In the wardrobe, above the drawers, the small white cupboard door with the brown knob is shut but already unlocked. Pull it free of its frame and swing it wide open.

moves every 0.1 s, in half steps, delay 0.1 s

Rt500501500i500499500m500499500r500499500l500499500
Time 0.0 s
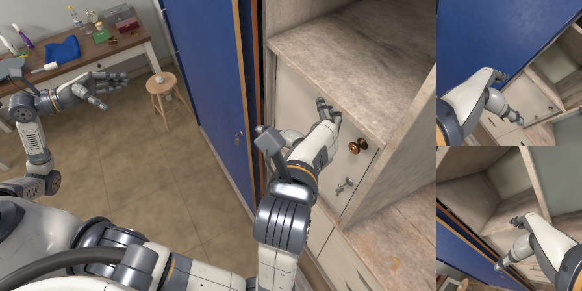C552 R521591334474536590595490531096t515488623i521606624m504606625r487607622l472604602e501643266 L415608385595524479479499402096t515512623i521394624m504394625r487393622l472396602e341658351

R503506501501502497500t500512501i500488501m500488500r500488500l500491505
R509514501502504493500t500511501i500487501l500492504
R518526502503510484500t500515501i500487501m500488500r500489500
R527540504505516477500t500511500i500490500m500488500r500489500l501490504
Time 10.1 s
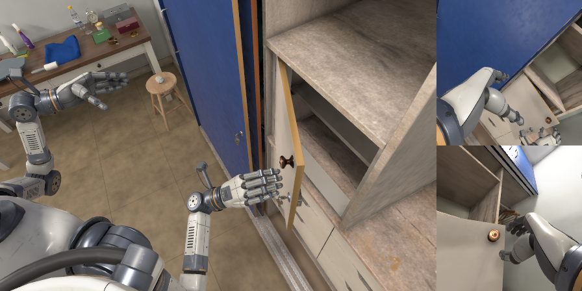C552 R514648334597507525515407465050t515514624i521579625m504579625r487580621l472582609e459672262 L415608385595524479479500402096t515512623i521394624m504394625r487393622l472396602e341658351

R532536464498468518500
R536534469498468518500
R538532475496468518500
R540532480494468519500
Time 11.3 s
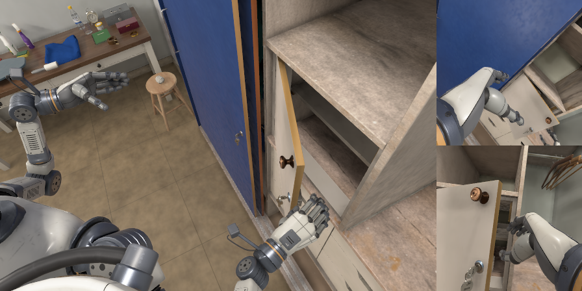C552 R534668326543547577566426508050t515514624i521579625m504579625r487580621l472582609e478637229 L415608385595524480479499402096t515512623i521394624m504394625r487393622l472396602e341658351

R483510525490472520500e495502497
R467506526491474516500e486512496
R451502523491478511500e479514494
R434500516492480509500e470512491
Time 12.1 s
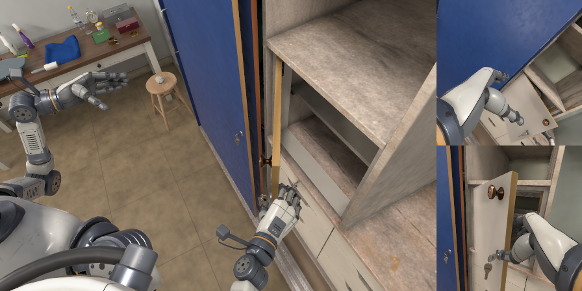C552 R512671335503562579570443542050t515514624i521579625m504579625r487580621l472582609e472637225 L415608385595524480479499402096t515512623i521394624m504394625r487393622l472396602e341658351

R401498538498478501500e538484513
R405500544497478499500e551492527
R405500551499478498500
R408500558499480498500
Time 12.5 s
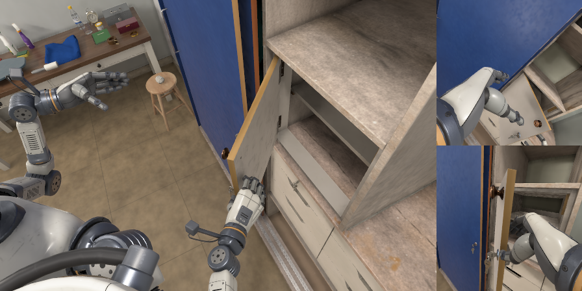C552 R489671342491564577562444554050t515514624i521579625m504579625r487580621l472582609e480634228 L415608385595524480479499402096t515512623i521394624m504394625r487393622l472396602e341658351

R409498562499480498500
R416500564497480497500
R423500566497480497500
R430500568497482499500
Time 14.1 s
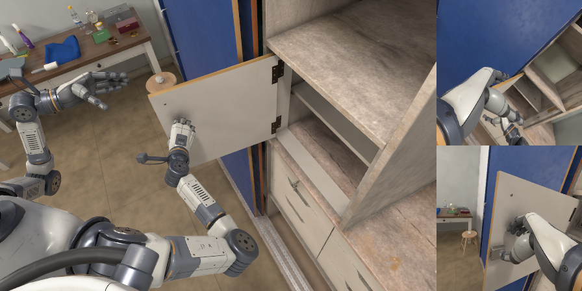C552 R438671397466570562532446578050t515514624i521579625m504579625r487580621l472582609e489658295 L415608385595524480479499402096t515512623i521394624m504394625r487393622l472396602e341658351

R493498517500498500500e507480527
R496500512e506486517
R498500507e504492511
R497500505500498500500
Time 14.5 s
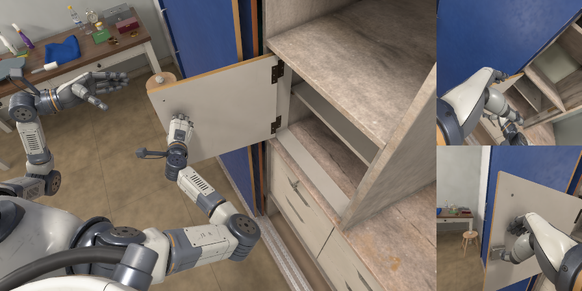C552 R436671401465571562531446578050t515514624i521579625m504579625r487580621l472582609e491653301 L415608385595524480479499402096t515512623i521394624m504394625r487393622l472396602e341658351

R497498505
hold
R499500503
hold
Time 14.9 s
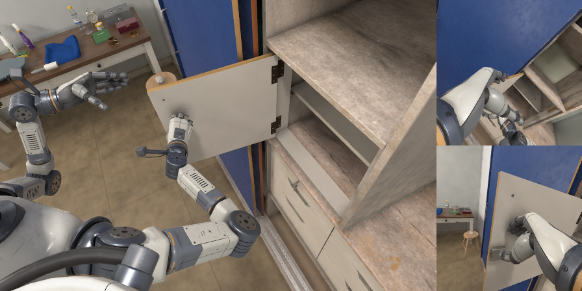C552 R436671403465571562530446579050t515514624i521579625m504579625r487580621l472582609e491652303 L415608385595524479479499402096t515512623i521394624m504394625r487393622l472396602e341658351

R500500500
Rt500498500i500503500m500503500r500502500l500502500
R501500491t500486500i500515500m500515500r500514500l500512498
R506500479t500485500i500516500m500515500r500514500l500512498
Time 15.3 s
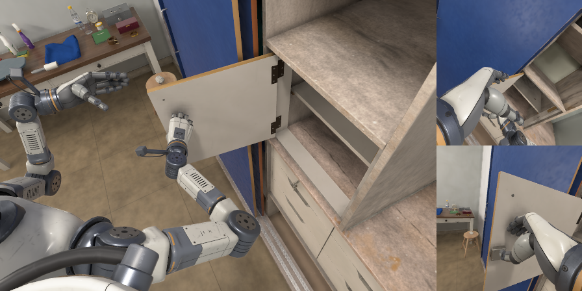C552 R436671403465571562530446579050t515514624i521579625m504579625r487581621l472583609e491653303 L415608385595524480479499402096t515512623i521394624m504394625r487393622l472396602e341658351

R511500458i500512500r500511500
R517500437l500503499
R521500423
R521500423i500499500l500501500
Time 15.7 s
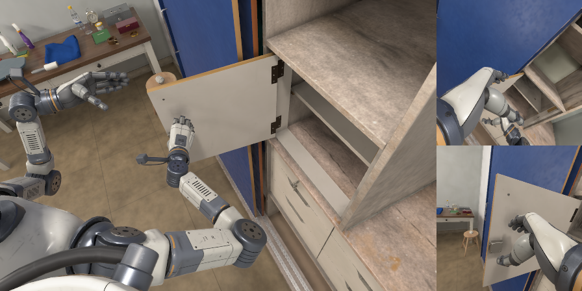C552 R438671394465571562530446579080t515500624i521595625m504594625r487594622l472595607e495652295 L415608385595524479479499402096t515512623i521394624m504394625r487393622l472396602e341658351

R516500440i500499500
R510502461
R506500481
R502500493
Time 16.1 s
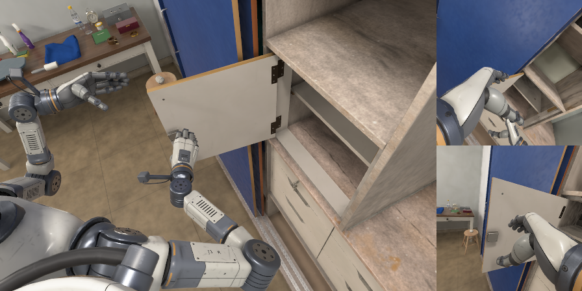C552 R442671381465570562530446579080t515499624i521594625m504594625r487595622l472595607e500648284 L415608385595524479479499402096t515512623i521394624m504394625r487393622l472396602e341658351

R500500500
hold
hold
hold
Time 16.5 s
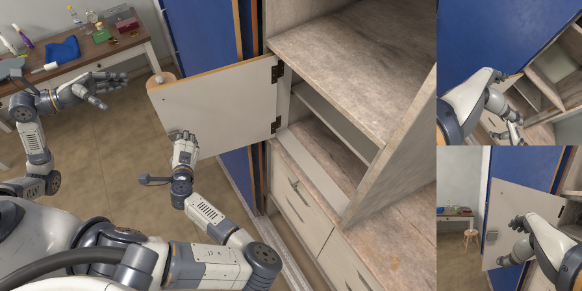C552 R442671380465571562530446579080t515499624i521594625m504594625r487595622l472594607e500647283 L415608385595524479479499402096t515512623i521394624m504394625r487393622l472396602e341658351

hold
hold
hold
hold
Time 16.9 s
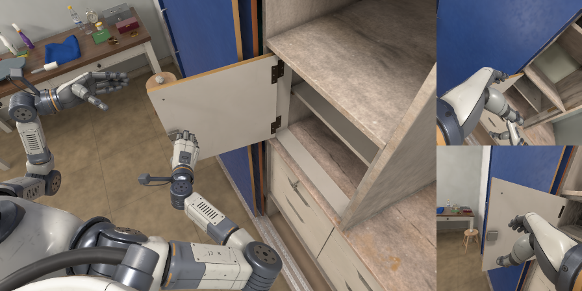C552 R442671380465571562530446579080t515499624i521594625m504594625r487595622l472594607e500647283 L415608385595524480479499402096t515512623i521394624m504394625r487393622l472396602e341658351

done
